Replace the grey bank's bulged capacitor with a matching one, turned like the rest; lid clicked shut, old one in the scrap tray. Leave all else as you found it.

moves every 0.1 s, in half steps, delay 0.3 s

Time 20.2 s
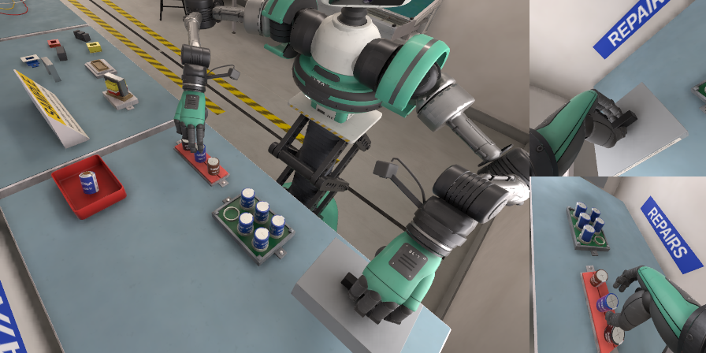C548 R469637399500600500497500400047t515516624i524578625m507578626r490540566l479539559e457586507 L555613290501600499572500569011t516468624i521442626m504442625r488443622l472446609e642594344

Rt500503500i500495500m500494500
R500500502t500503500i500495500m500494500
Rt500504500i500495500m500494500
Rt500501500i500495500m500499499
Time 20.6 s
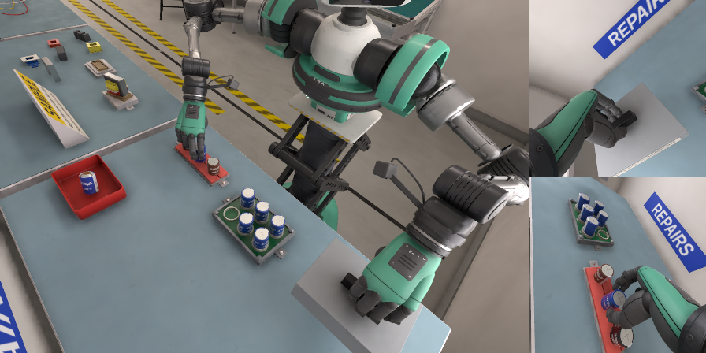C548 R469643399500600500497500400037t515521624i524572625m507572626r490540566l479539559e457587506 L555613290501600499572500569011t516468624i521442626m504442625r488443622l472446609e642593344

R500496500i500499500m500498499 Lm500503499r500502499
R500486500t501516496i499493497m499491496r500501499l500500499
R500472500500504500500t503531490i498486495m499484494r500500497l501500497
R500446500500516500500
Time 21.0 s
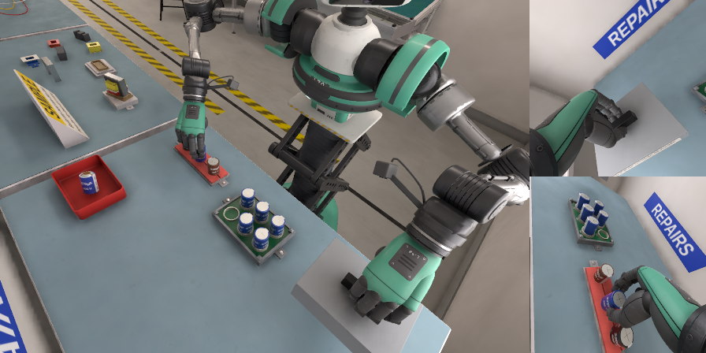C548 R469643399500600499497499400030t515522624i524567626m507568626r490540566l479539559e457587506 L555613289501600499572500569011t516468624i521442626m504442625r488443622l472446609e642593344

R503424497500532500500t502530490r500500497
R513426481498546501500t502533488i497485495m499483493r500500497l501500498
R527446459497556505500t503536486i497483494m499481492l500500498
R538472441496560507500t504540483i497481493m499479491r500500497l500500498
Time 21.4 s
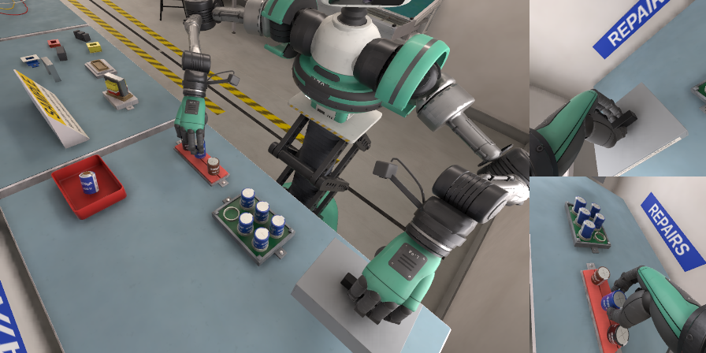C548 R469635398500600500490500401027t516524624i525565625m506566625r490540563l479539557e457585506 L554613290501600499572500569011t516468624i521442626m504442626r487443622l472446609e642593344

R543486428494560509500l500500498
R546496423492560508500i497481493r500501497l500501498
R548498424492560508500l500501498
R550500424494562509500e533486339
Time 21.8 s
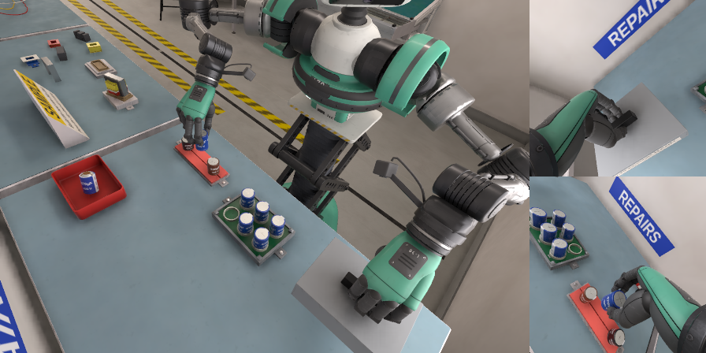C548 R473625391497600498457497410026t516525624i524565625m505566625r490540560l479539555e454584494 L555612290501600499572500569011t516468624i521442626m504442626r487443622l472446609e642593344

R550500424496562509500t503539483r500501498l500501499e548456343
R548498424496560509500e567440352
R548498424494560509500e584446363
R546500425491560510500r499502499l500501499e597472376 L500496500501500502500
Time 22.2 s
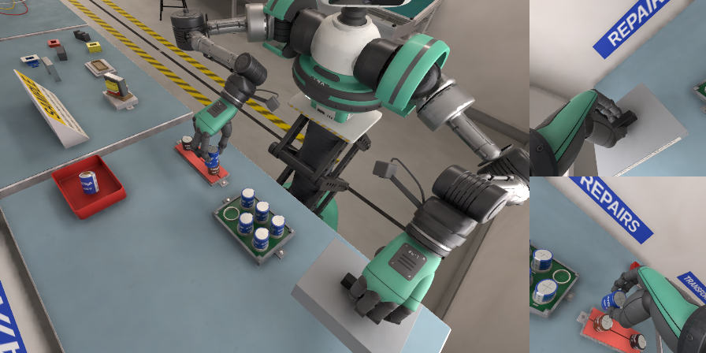C548 R482625375491599496423490437025t516525624i525565625m503566625r490541558l479540552e457585462 L554613290501600499572500569011t516468624i521442626m504442626r487443622l472446609e642593344

R544504431494558509500
R537516445494546507500
R526528461495532505500
R514540479497518503500 L499498504
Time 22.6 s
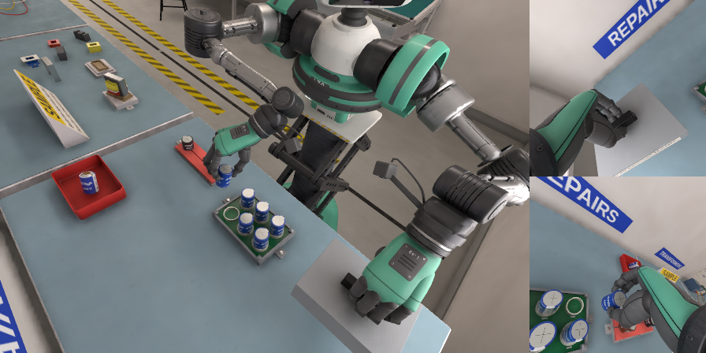C548 R491625359482598498404482477025t516525624i525565625m503566625r490542556l478541551e473575433 L555613289500600500572500569011t516468624i521442626m504442626r487443622l472446609e642594344

R507550489
R503546495498500500500
R500534498
R500518500
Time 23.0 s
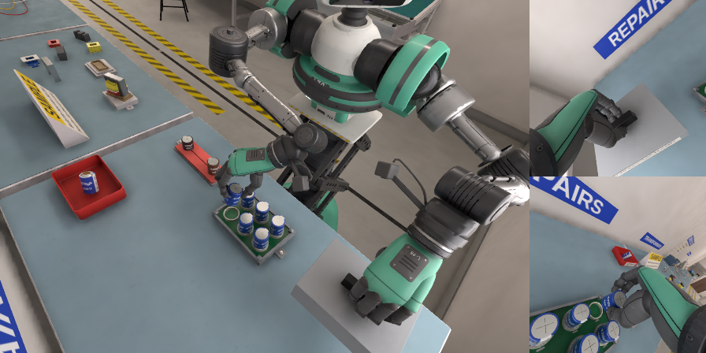C548 R497630350478598501402478503025t516525624i525565625m503566625r490543556l478542551e488579421 L555612289500600500572500569011t516468624i521442626m504442626r487443622l472446609e642594344

Rt502538483i496480493m502479490
hold
hold
hold
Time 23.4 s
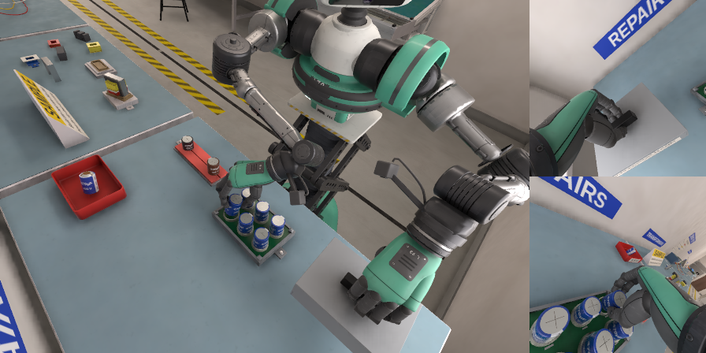C548 R497638349478598500402478503025t516525624i525565625m503566625r490543556l478542551e490583420 L554612290500600500572500569011t516468624i521442626m504442626r487443622l472446609e642594344

hold
hold
R498504501500496500500
R496508499502492500500
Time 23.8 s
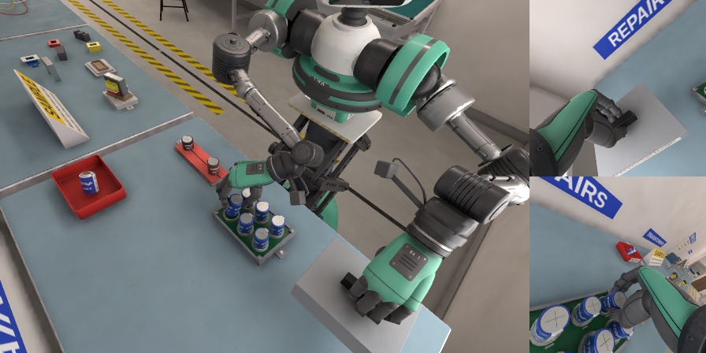C548 R497638349478598500402478503026t514525624i524564625m507566625r490543556l478542551e490583420 L554612290500600500572500569011t516468624i521442626m504442626r487443622l472446609e642594344

R498510500
R500508500500498500500
R504504501
R504502501499500498500
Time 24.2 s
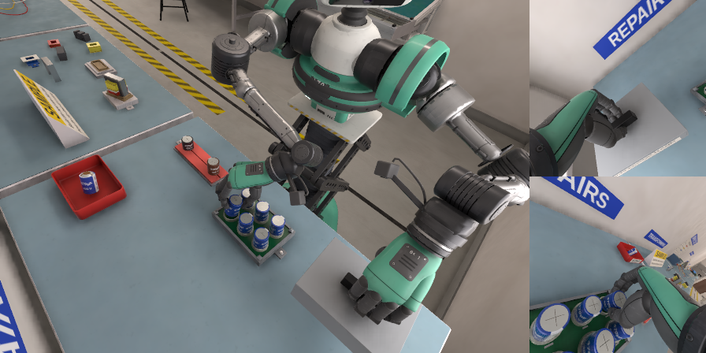C548 R497639349478598500402478500026t514525624i524564625m507566625r490543556l478542551e489583420 L554612290500600500572500569011t516468624i521442626m504442626r487443622l472446609e642594344

R504500501500500494500t505540483i497481493m499480491
R500502500501500488500
R496502501501500480500
R494502500500500475500 L502498500t501483495
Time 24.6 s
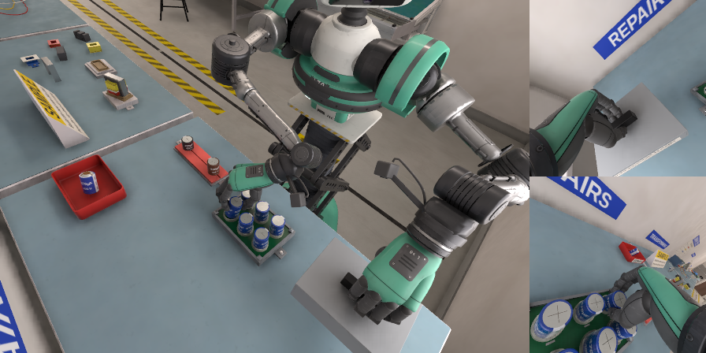C548 R497641349479598500402479499026t514525624i524564625m507567625r490543556l478542551e489584421 L554612290500600500572500569011t516468624i521442626m504442626r487443622l472446609e642594344

R494502500500498475500
R494504500500498475500
R496504501501500482500
R498506501
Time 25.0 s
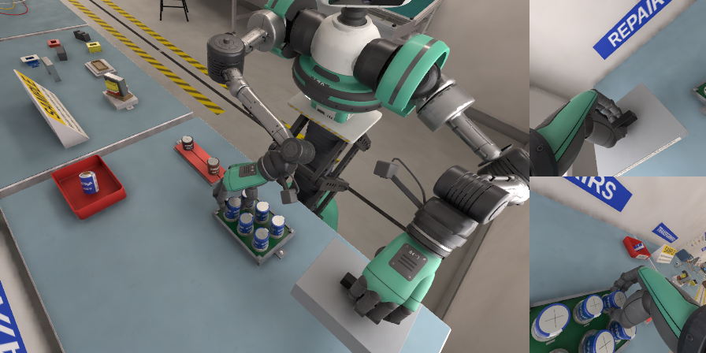C548 R496641349493600500400493499026t514525624i525565625m507567625r490543556l478542551e485584424 L554612290500600500572500569011t516468624i521442626m504442626r487443622l472446609e642593344

R500508500
R500510500500500502500t507539483m499478491
R501514502
R501516502501500502500
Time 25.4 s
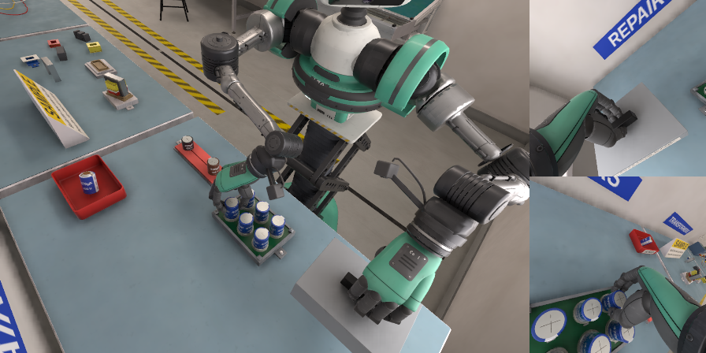C548 R495641349502600500400502499026t514525624i525564625m507567625r490543556l478542551e483585425 L554612290500600500572500569011t516468624i521442626m504442626r487443622l472446609e642593344

R500520500
R500524500
R500528500
R500530500
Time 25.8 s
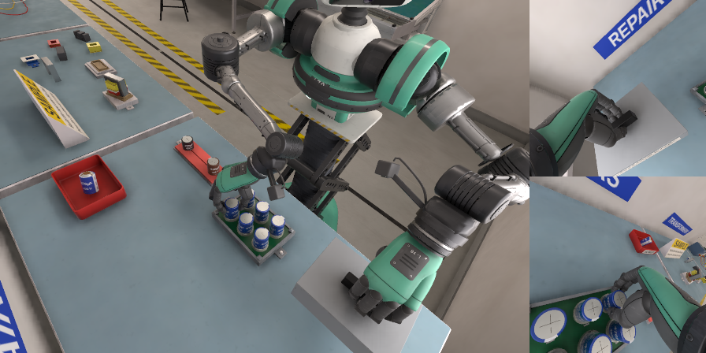C548 R495642349501600500400501499026t515525624i525564625m507567625r490543556l478542551e483585425 L555612290500600500572500569011t516468624i521442626m504442626r487443622l472446609e642593344

R500532500
R500532500
R500524500
R500516500
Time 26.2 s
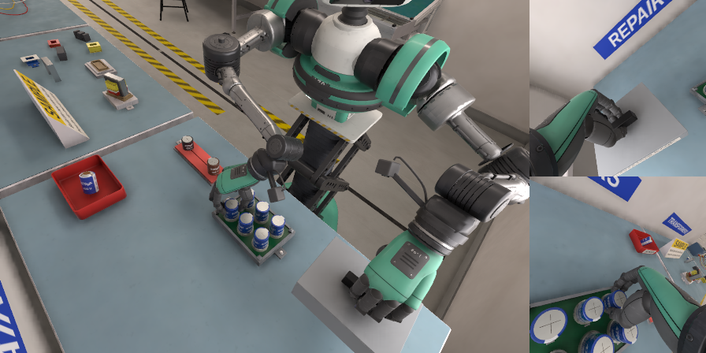C548 R495643349500600500400500499026t515525624i525564625m507567625r490543556l478542551e483586425 L555612290500600500572500569011t516468624i521442626m504442626r487443622l472446609e642593344

R500512500
R500508500
hold
R500508500
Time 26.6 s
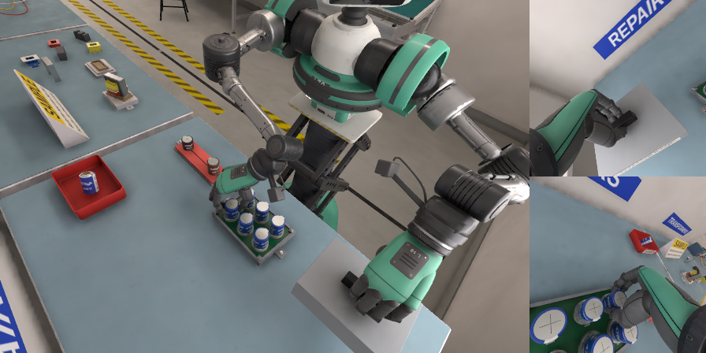C548 R495643349500600500400500499026t515525624i525564625m507567625r490543556l478542551e483586425 L555612290500600500572500569011t516468624i521442626m504442626r487443622l472446609e642594344

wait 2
R500506500t502521494i498491497m499489496
R500504500t500501500i500499500m500499500
Rt500499500i500501500m500501500
Rt500499500i500502500m501501500
R502502500t500499500i500502500m500502500
R501496502t500498500i500502500m500502500 Lt500482494m500502500
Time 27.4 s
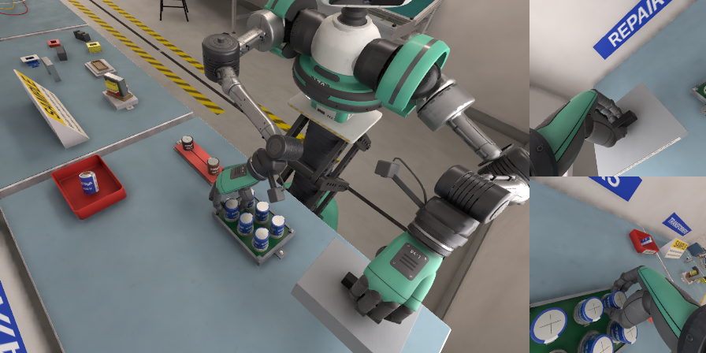C548 R495643349500600500400501499028t514523624i525565625m506567626r490543556l478542551e483585425 L555612290500600500572500569011t516468624i521442626m504442626r487443622l472446609e642593344

R500486502t501493499i499509500m500508499r500499504l500499503
R500472502t501498500i499507500m500505499 L500498502
R500448502t501495500i499509500m500508500r501497505l501498506e496462501 L493498511
R496430509500498500500t500492500i500511500m500510500r500499505l501499503e487434509 L482498522
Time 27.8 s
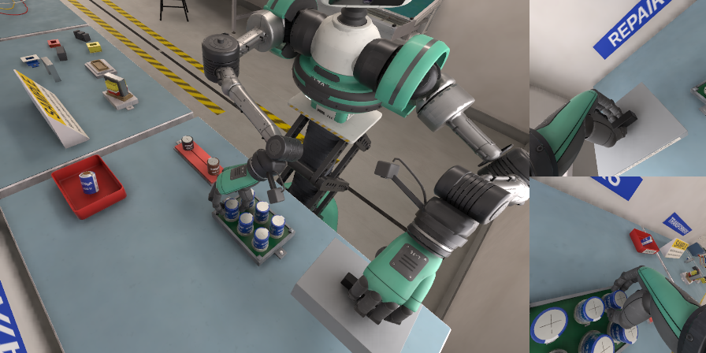C548 R495643349501600501400501499033t514521624i525568625m507570626r490543556l478542551e483585425 L555612290500600500572500569011t515468624i521442626m504442626r487443622l472446609e642593344

R481432532500488500500t500486500i500515500m500514500r500499505l500500503e463430532 L467498541
R466448560500476500500t500488500m500511500r500501503l500500502e434448564 L452498560498502500500
R453464579500468500500r500500502 L438498575
R447470588500464500500r500500502 L432498582500504500500
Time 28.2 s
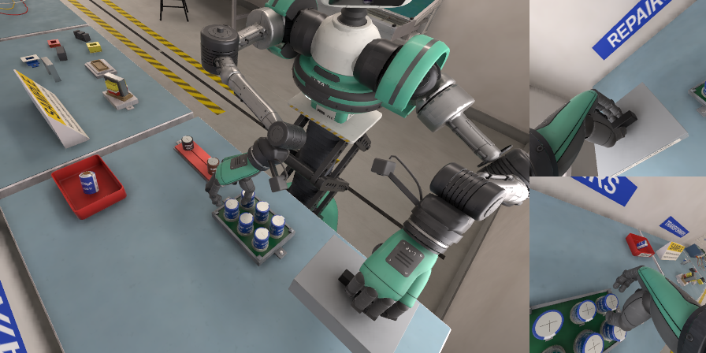C548 R495632350501600500400501498053t515513624i524581625m507582625r490540562l478540556e479574427 L552612292500600500572500570011t515468624i521442626m504441626r487442622l472446609e641595344

R446474590500464500500l501500501 L431498584
R449474588502464500500 L431498584500502500500
R451474589502464500500 L431498584500502500500
R448472590500464500500l500499501 L431498584500504500500
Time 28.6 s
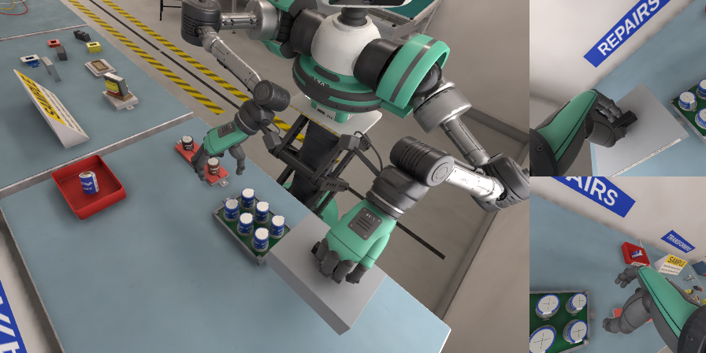C548 R486625364500600500403500478072t515504624i524590625m507590625r490540565l478540558e467569442 L541613306500600499573500568011t515468624i521442626m504441626r487442622l472446609e635599342

R448472590500464500500e472512642 L433498584
R449474588502464500500 L433498584500502500500t502482494m500503498
R452476583502466500500 L435500578500502500500
R457478572500472500500 L441508570500504500500
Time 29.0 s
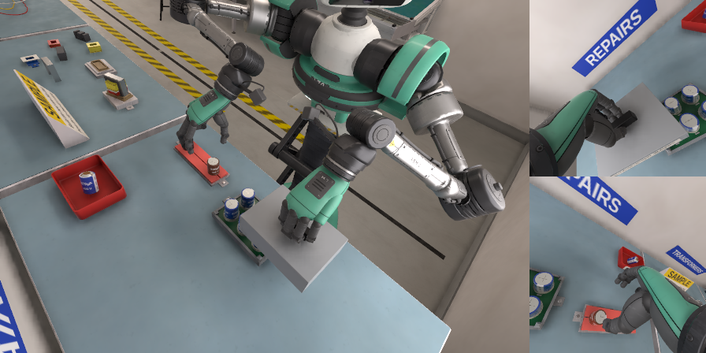C548 R476619383500600499412500453072t515503624i524590625m507590625r490540566l479540559e456567469 L527613323500600499574501567011t515468624i521442626m504441626r487442622l472446609e620605339

R470484552500480498500 L460524552
R481490532500486500500 L478540530
R492494515 L493552511
L500554502
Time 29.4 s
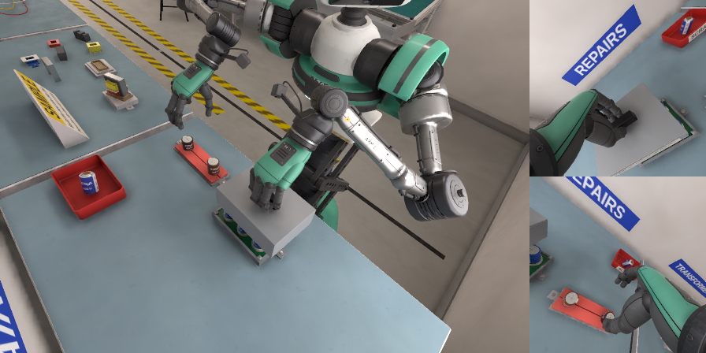C548 R466614400500600499426499433072t515503624i524590625m507590625r490540566l478539560e455570497 L513613340500600499576501566011t515468624i521442626m504442626r487442622l472446609e603608339

L502546500
L500532500
L500516500
hold
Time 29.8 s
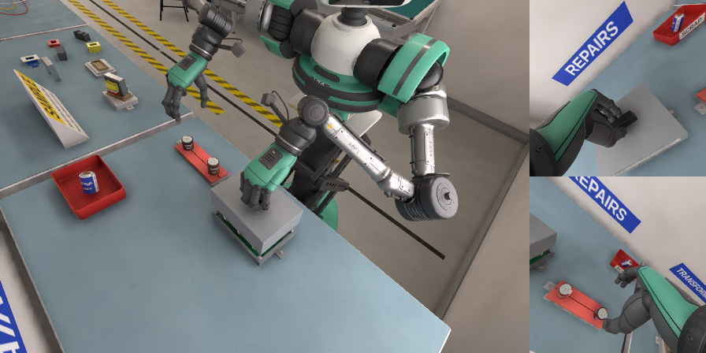C548 R464612404500600499430499428072t515503624i524590625m507590625r490540566l478539560e457572505 L510625343500600499576500565011t515468624i521442626m504442626r487442622l472446609e604614341

hold
hold
hold
hold
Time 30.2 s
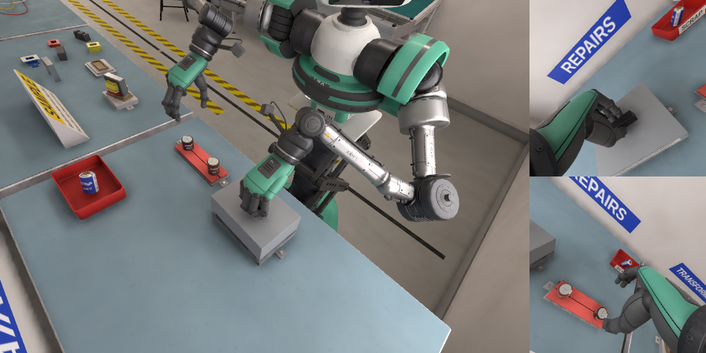C548 R464612404500600499430499429072t515503624i524590625m507590625r490540566l478539560e457571504 L510628343500600499576500565011t515468624i521442626m504442626r487442622l472446609e605614342

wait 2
L502502500498498500500
L502506500
L502510500498498500500e506498500
L500510500e506498500
L500510500e504500499
L500510500
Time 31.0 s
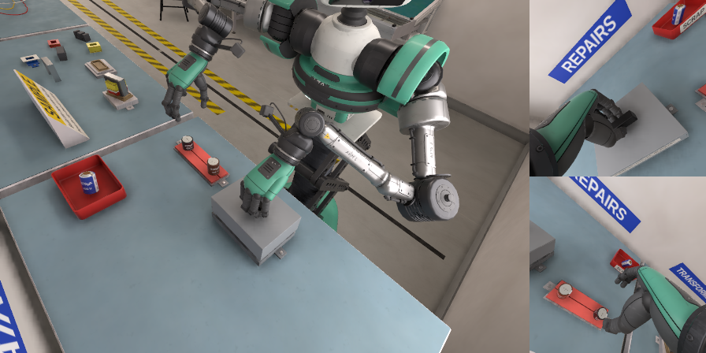C548 R464613404500600499430499429072t515503624i524590625m507590625r490540566l478539560e457571504 L510629343500600498575501566011t515468624i521442626m504442626r487442622l472446609e606614342

L500510500
L502512500
L502520500
L502526500
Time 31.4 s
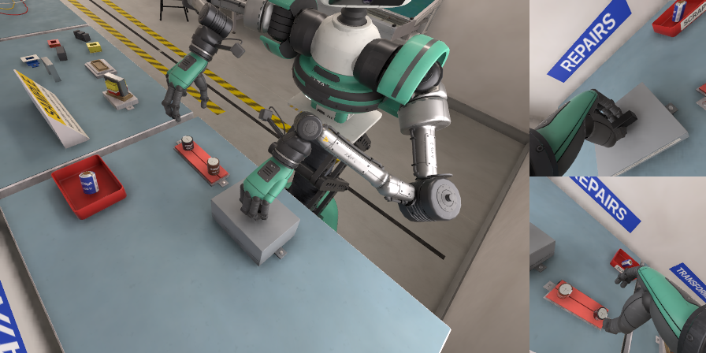C548 R464613404500600499430499429072t515503624i524590625m507590625r490540566l478539560e457572504 L510631343500600498575501566011t515468624i521442626m504442626r487442622l472446609e606615342

L502532500
L502538500t502484495i499511497m500505498
L502540500
hold
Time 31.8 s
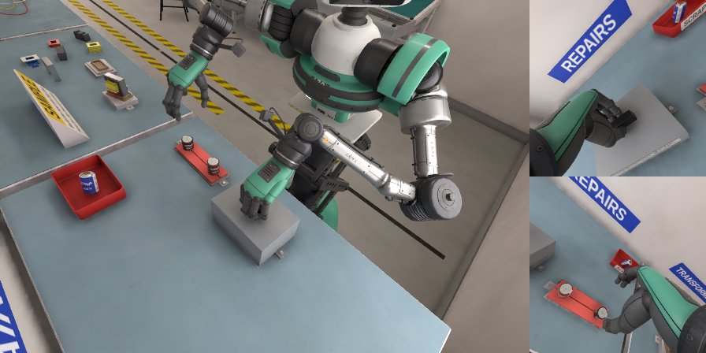C548 R464612405500600499430499429072t515503624i524590625m507590625r490540566l478539560e457571504 L510632343499600497575503566011t515467624i521442626m504442625r487442622l472446609e607615342

L502530499
L502518499
L502506499
L502494500
L502494500
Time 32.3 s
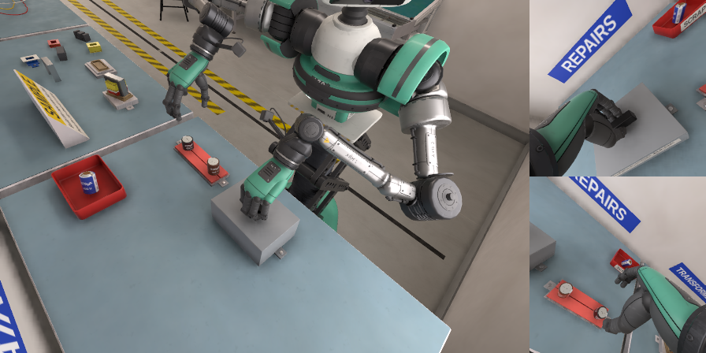C548 R464612405500600499430499429072t515503624i524590625m507590625r490540566l478539560e457572504 L510632343498600497575503566011t515468624i521442626m503442625r487442622l472446609e607615342

hold
hold
hold
hold
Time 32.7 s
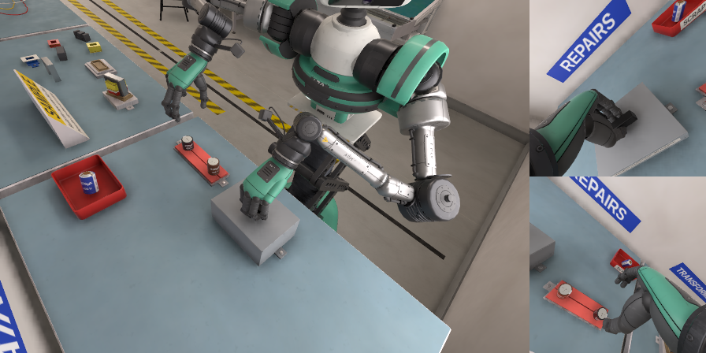C548 R463613404500600499430499429072t515503624i524590625m507590625r490540566l478539560e457572504 L510631343500600498575501566011t515468624i521442626m503442625r487442622l472446609e606615342

L502498500t500492498i500506498m500503499r500502499
L502500500t500499500i500500501m500500501r500499500
L502502500t500501500i500499500m500499500l500499500
L502502500500500500500t500501500i500498500m500498500r500498500l500498500
L500500500t500502500i500498499m500498499r500498500l500497500
L500496500t500499500i500501500m500501500r500501500l500501500
L500486500t500504500i500496500m500495500r500495500l500495500
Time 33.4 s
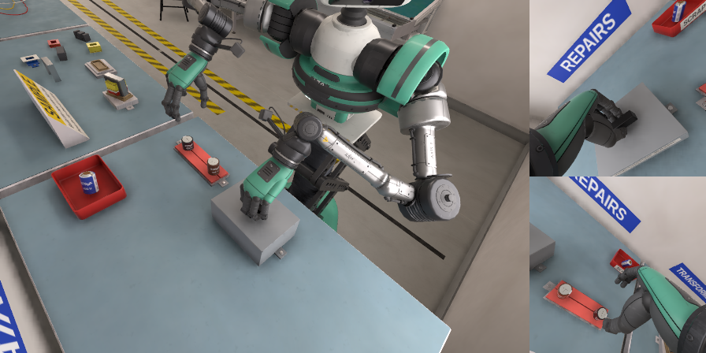C548 R464612404500600499430499429072t515503624i524590625m507590625r490540566l478539560e457571504 L510631343500600498575501566014t515469625i521440627m503441626r487441622l472446609e606615342

L502474500t500509500i500489499m500490500r500489500l501487500
L502454499t500514500i500484499m500485500r500483500l500478500
L509436496t500517500i500482499m501483500l499481501
L526426488t500514500i500486500m501485500r500486500l500484500
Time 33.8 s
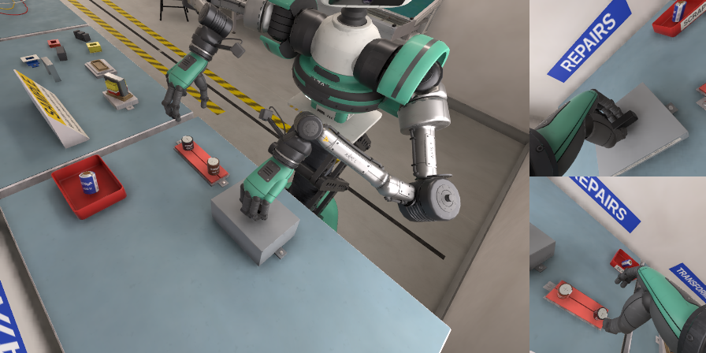C548 R464612404500600499430499429072t515503624i524590625m507590625r490540566l478539560e457572504 L510630343500600498575501566019t515471625i521438627m503437626r487438622l472442610e606614342

L544426480t500508500r500490499l501492499
L556436475l501493499
L555448477
L542464482r500499500e535476492
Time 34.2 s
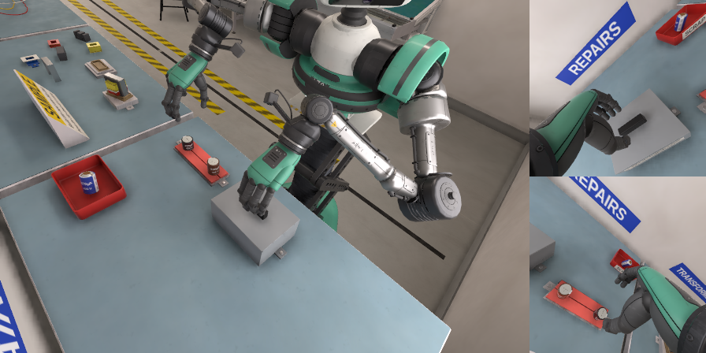C548 R463613404500600499430499429072t515503624i524590625m507590625r490540566l478539560e457571504 L513619342500600498575501566054t515488625i521419626m504420626r487422622l471420610e604611340

L526478488
L510488492
L502496499
hold
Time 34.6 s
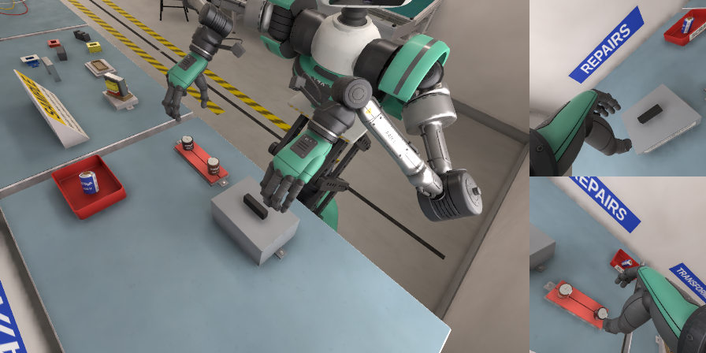C548 R464612404500600499430499429072t515503624i524590625m507590625r490540566l478539560e457572504 L524607337500600498575502566061t515491625i521416626m504415626r487415621l472413609e613604338

hold
hold
hold
hold
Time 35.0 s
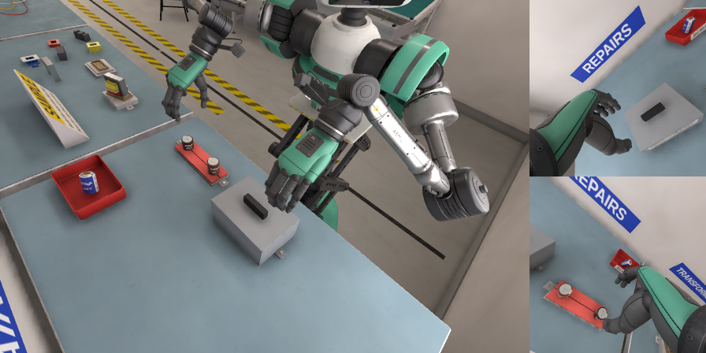C548 R464613404500600499430499429072t515503624i524590625m507590625r490540566l478539560e457572504 L525606337500600498575501566061t515491625i521416626m504415626r487415621l472413609e613604338

hold
hold
hold
hold
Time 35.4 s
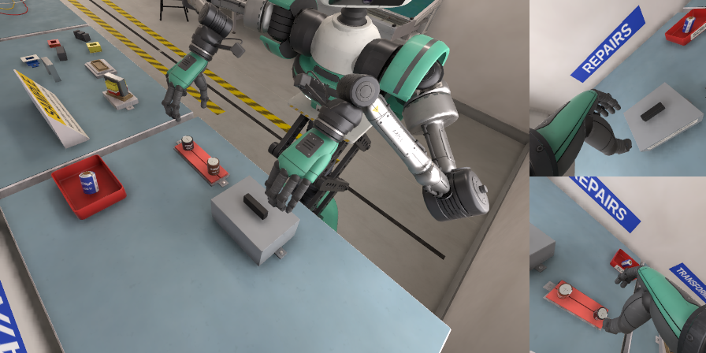C548 R464612404500600499430499429072t515503624i524590625m507590625r490540566l478539560e457572504 L525606337500600498575501566061t515491625i521416626m504415626r487415621l472413609e613604338

hold
hold
hold
hold
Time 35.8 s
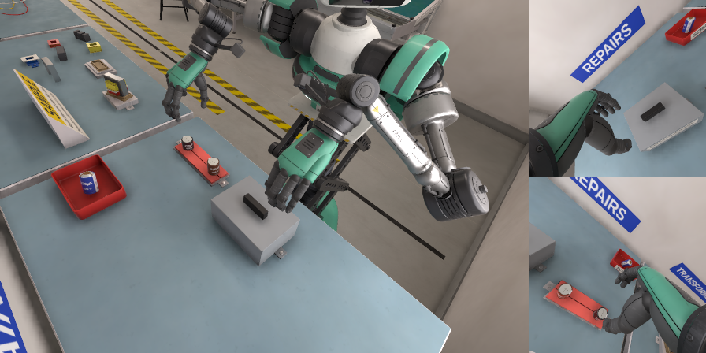C548 R464612404500600499430499429072t515503624i524590625m507590625r490540566l478539560e457572504 L525606337500600498575501566061t515491625i521416626m504415626r487415621l472413609e613604338

done
